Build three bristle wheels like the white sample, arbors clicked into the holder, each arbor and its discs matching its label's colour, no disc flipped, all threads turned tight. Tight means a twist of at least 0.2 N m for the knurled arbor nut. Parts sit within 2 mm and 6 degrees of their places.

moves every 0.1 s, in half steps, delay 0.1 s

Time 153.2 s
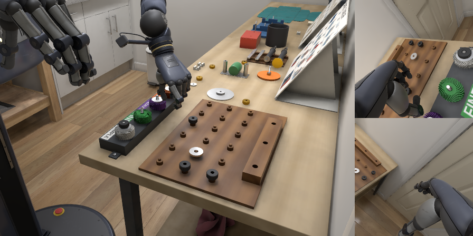C531 R458535344500600500596500471096t515488623i521606624m504606625r487607622l472604602e382523301 L497598431500600500449500586027t516482607i516424607m507457574r490460565l479461559e478519529

L546500407
L543508410e527506408
L542516416e521508410
L534534430
L528544445
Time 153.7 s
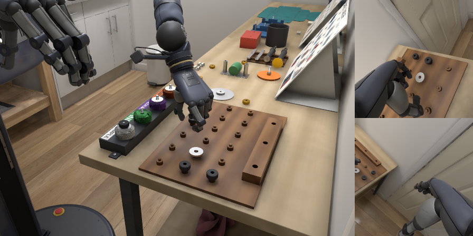C531 R458535344500600500596500471096t515488623i521606624m504606625r487607622l472604602e382523301 L508601407500600500449500586027t516482607i516424607m507457574r490460566l479461559e486520504

L521544462
L515538475
L508522488
hold
hold
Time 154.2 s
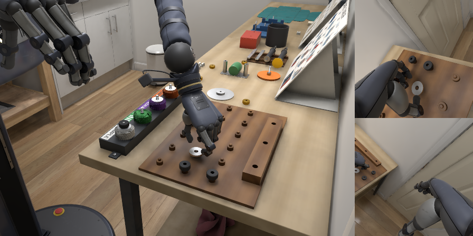C531 R458535344500600500596500471096t515488623i521606624m504606625r487607622l472604602e382523301 L512610399500600500449500586027t516482607i516424607m507457574r490460566l479461559e488528492

L499500502
hold
hold
L500508500t501494499i501505500
L500516500
L500520500i501505500
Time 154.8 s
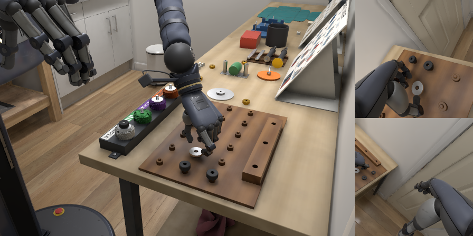C531 R458535344500600500596500471096t515488623i521606624m504606625r487607622l472604602e382523301 L512610399500600500449500586025t516481607i516425607m507457574r490460566l479461559e488528492

L499518502i500505500
L499512502i500505500
L500506500t500503500i501505500
Lt500501500i500501500
Lt500497499i500501499m500500499r500500498l500499499
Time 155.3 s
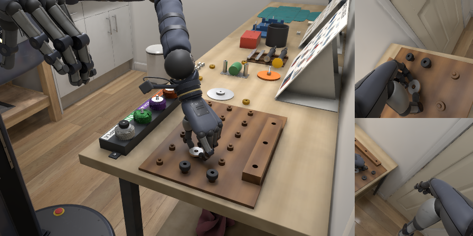C531 R458535344500600500596500471096t515488623i521606624m504606625r487607622l472604602e382523301 L512614399500600500449500586017t517477606i517433608m507457574r490460566l479461559e488531492

Li500502499m500500497r500500497l501499497
Lt500496500i500504499r500500497
L500494500m500500497r500500497l501499498
L500488500m500500497r500500497l500500498
L500480500i501504499m500500497r500500497l500500498
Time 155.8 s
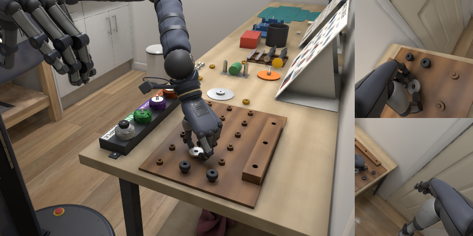C531 R458535344500600500596500471096t515488623i521606624m504606625r487607622l472604602e382523301 L512614399500600500449500586016t517476607i517433607m507457571r490460563l479460556e488531492

L500472500m500500497r500500497l500500498e499476502
L498452501e498460506
L492434508t500498498m500500497r500499498l500499498
L471432529
L447446550
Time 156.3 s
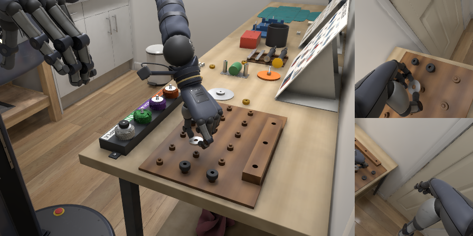C531 R458535344500600500596500471096t515488623i521606624m504606625r487607622l472604602e382523301 L512604400500600500449500586015t517475607i518433608m507457566r490460559l479460553e488523494

L430470566m500499499r500499499
L422488572
L421498576e481498576
L422502574e478500571
L420502573e475504574
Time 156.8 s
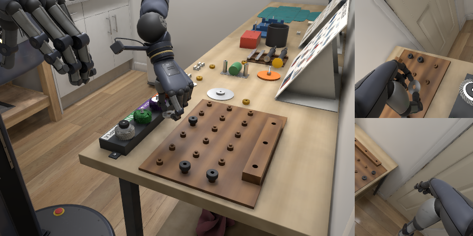C531 R458535344500600500596500471096t515488623i521606624m504606625r487607622l472604602e382523301 L494596417501600500449501586016t517475607i518433608m507456564r490458557l478459552e484518514

L425504570
L444510553
L466518532
L486514513
hold
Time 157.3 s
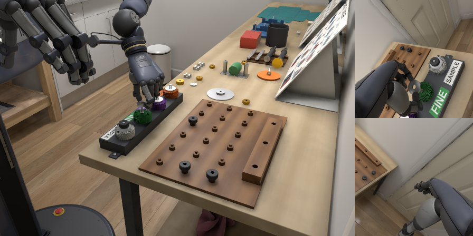C531 R458534345500600500596500471096t515488623i521606624m504606625r487607622l472604602e382523301 L478598433501600499449501586016t517475607i518433608m507456564r490458557l478459552e479522529

hold
hold
L498502499506500508500
L499508498511500513500
L501512496509500511500
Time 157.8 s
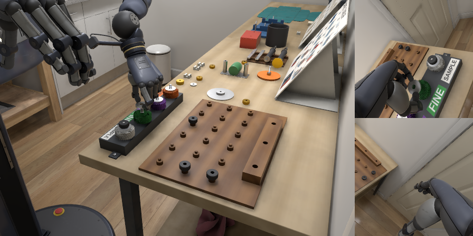C531 R458535344500600500596500471096t515488623i521606624m504606625r487607622l472604602e382523301 L477599433498600501449498586016t517475607i518433608m507456564r490458557l478459552e479522528

L501516498
L499520502
L499520504
L499514502
L500508500
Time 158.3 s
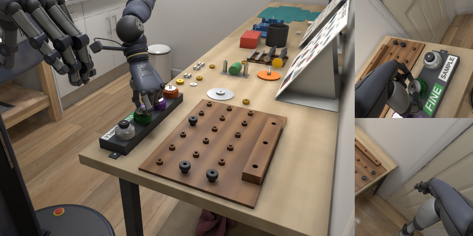C531 R458535344500600500596500471096t515488623i521606624m504606625r487607622l472604602e382523301 L477603433493600506449492586016t517475607i518433608m507456564r490458557l478459552e480523525

L501506498
hold
hold
hold
Li500503499
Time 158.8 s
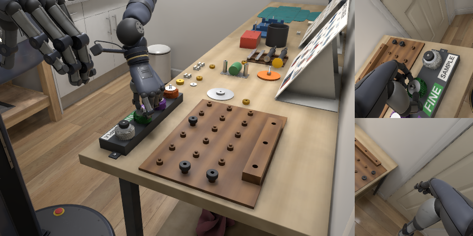C531 R458535344500600500596500471096t515488623i521606624m504606625r487607622l472604602e382523301 L477604433493600506449492586016t517475607i518433608m507456564r490458557l478459552e480524525

L500500500500502500500t500499500i500501500
Lt500501500i500499500e501492498
Lt500503500i500498500
L500496500t500504500i500496500
L500488500500498500500t499505500i499495500
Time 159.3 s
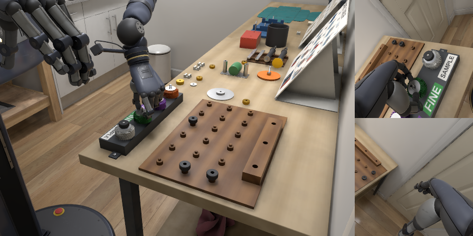C531 R458535344500600500596500471096t515488623i521606624m504606625r487607622l472604602e382523301 L477604433493600505450492586017t517477607i518432608m507456564r490458557l478459552e481523525

L500472500t499504500i499493500m500501504r500500503l500501503
L499458502m500501507r500501504
L500446500m500501507r500501503
L500444500m500500505r500500502l500500502
L498464499m499500503r500500502
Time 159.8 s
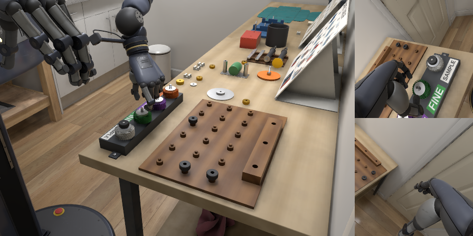C531 R458535344500600500596500471096t515488623i521606624m504606625r487607622l472604602e382523301 L477596433493600505449492586026t516482607i517424608m507457571r490459561l478460555e479518526

Ll500500502
Lr500500502
L502500501m500500501r500500502l500500502
hold
Lt501502504i500497506m500500505
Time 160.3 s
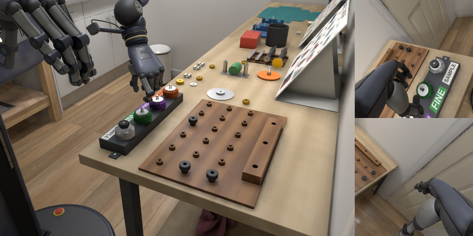C531 R458535344500600500596500471096t515488623i521606624m504606625r487607622l472604602e382523301 L477592433493600505449492586026t516482607i517424608m506457574r490459564l478460558e478515527

Lt502509512i501487514m499496521l501501501
Lt501520516i504477516m499475542r500500501l501501501
Lt498526511i506477509m500451543
Lt499519504i506489502m501443526
Lt498510499i504495499m501464507
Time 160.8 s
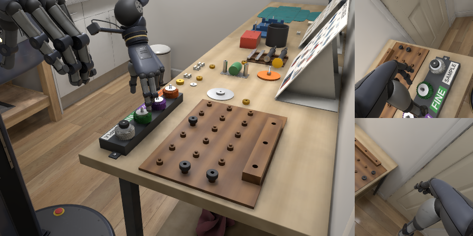C531 R458535344500600500596500471096t515488623i521606624m504606625r487607622l472604602e382523301 L477592433493600505449492586082t516506624i521397625m505422623r490459565l479461559e478515527

Lm501482500
hold
Lt500501500i500499500
hold
L506500500500496500500t500488502i500510501m500506500
L526500503499482498500t500483501i500512501m500512500e500498500
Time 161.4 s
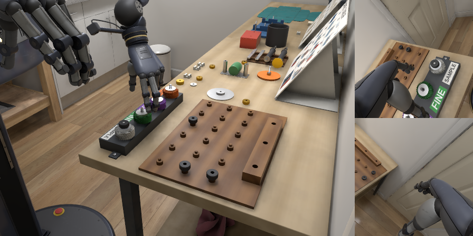C531 R458535344500600500596500471096t515488623i521606624m504606625r487607622l472604602e382523301 L477592433493600505449492586096t515513623i524394624m506394625r490459565l479461559e478515527

L552500506499466496500i500513500m500512500e501500496
L579500507499448496500t500489500i500512500m500512500e506504487
L597500508499436496500t500486500i500512500m500512500
L608502509500430494500t500486500i500512500m500512500
L601512509500430494500i500511500m500512500
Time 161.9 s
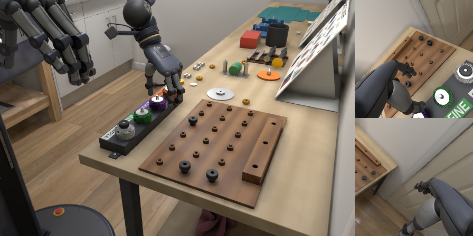C531 R458534344500600500596500471096t515488623i521606624m504606625r487607622l472604602e382523301 L493591434495600502422494562062t515491624i524415625m506412625r490459565l479461559e479516525

L581532508500436494500t500498500i500505500m500506500e522522452
L555552505500444494500t500498500i500504500m500505500e522530450
L527556501500454494500t500499500i500501500m500501500e520532451
L508546500499468496500t500501500e513532466
L500524500501484498500t500499500i500501500m500501500e507516483
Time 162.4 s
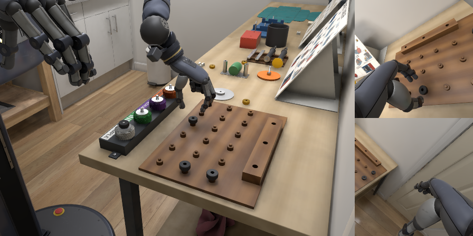C531 R458535344500600500596500471096t515488623i521606624m504606625r487607622l472604602e382523301 L512601435499600500401499512042t515481624i524425625m506424625r490459565l479461559e484522514

Lt499500500m500501500
Lt500497500i500502500
Lt500499500i500499500m500501500
L500504500t500495500i500505500m500505500
L499514502
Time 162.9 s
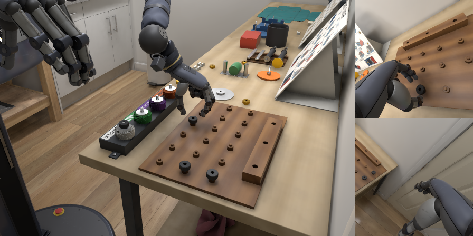C531 R458535344500600500596500471096t515488623i521606624m504606625r487607622l472604602e382523301 L512604435500600500400500505039t515480624i524427625m506424625r490459565l479461559e485524512

L498522501t500496500i500505500m500505500
L498522499t500496500i500505500m500505500
L500518500t500496500i500505500m500505500
L500514500t500496500i500505500m500505500
L500508500t500496500i500505500m500505500
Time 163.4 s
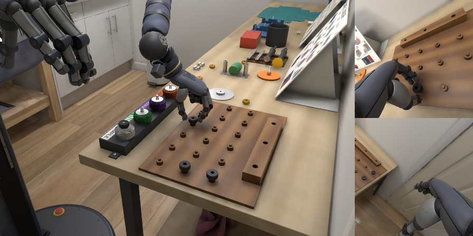C531 R458535344500600500596500471096t515488623i521606624m504606625r487607622l472604602e382523301 L512608435500600500400500505026t515474624i524434625m506433625r490459565l479461559e486527511

Lt500496500i500505500m500505500
Lt500501500i500501500m500505500
Lt500496499i499502499m500501499
L499500502t501491497i499504498m500502498r500500499l500499499
L499492502t501487496i499506498m500504497r500500497l501500497
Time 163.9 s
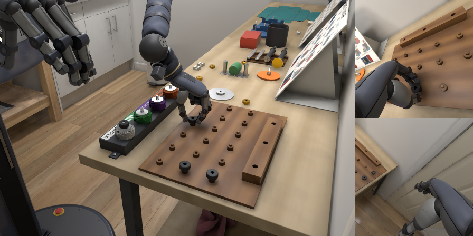C531 R458535344500600500596500471096t515488623i521606624m504606625r487607622l472604602e382523301 L512609435500600500400500505020t515473625i524438626m506437626r490459565l479461559e486528511

L500484500t501488497m500505498l501500497
L500478500r499500497l501500497
L500470500500494500500r499500497l500500498
L499458502500482500500l500500498e501476490
L497448503500470500500t501490497r500499497l500500498e501468488
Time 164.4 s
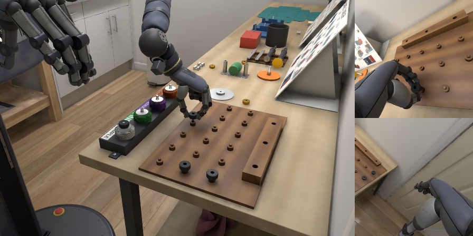C531 R458535344500600500596500471096t515488623i521606624m504606625r487607622l472604602e382523301 L512605435500600500400500503018t515470624i524438625m506437625r490459561l479461555e485526511

L492446512500464500500
L487452525500464500500r500499497l500499498
L481468540500464500500
L478482550502462501500
L477492554502462501500r500499499l500499499
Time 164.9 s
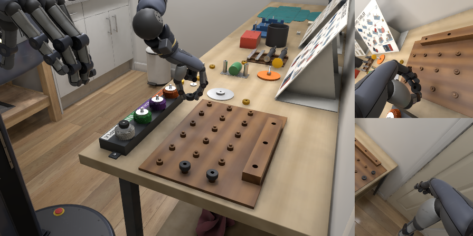C531 R458535344500600500596500471096t515488623i521606624m504606625r487607622l472604602e382523301 L509593441500600499404500472018t515471624i524438625m506437625r490458557l478460552e485520511

L475498551500464500500
L475502553500464500500e494502523
L475500553502462501500e494498521
L475500553502462501500e494500523
L475500553502464501500
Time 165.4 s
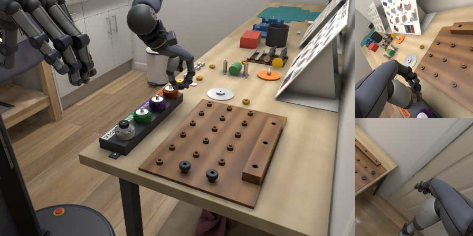C531 R458535344500600500596500471096t515488623i521606624m504606625r487607622l472604602e382523301 L503592455500600500419500441018t515471624i524438625m506437625r490458557l478459551e483520517

L475500553500464500500
L475504551500464500500
L483512541500466500500
L488516528501474502500
L494512513501486502500
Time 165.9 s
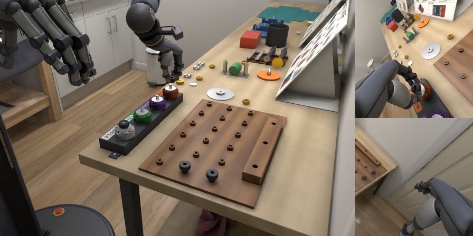C531 R458535344500600500596500471096t515488623i521606624m504606625r487607622l472604602e382523301 L497593468501600500443500418018t515471624i524438625m506437625r490458557l478459551e481523524

hold
hold
hold
L501502496t500487497i499508498m500506498
L502504494t501478493i498512496m499510496
